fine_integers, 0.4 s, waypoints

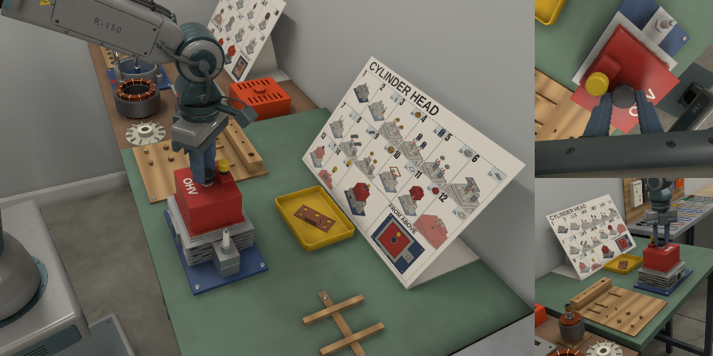R 441 -95 974, 0 -1 -100, -85 -53 1, 28. Base. Camera 188 -606 1454, 46 59 -66, 81 -58 5
44136,-9496,97384,27430,-15185,1,2809,0,0,0

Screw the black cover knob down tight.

44038,-9743,97490,30959,-5199,68,4309,-6,2,1
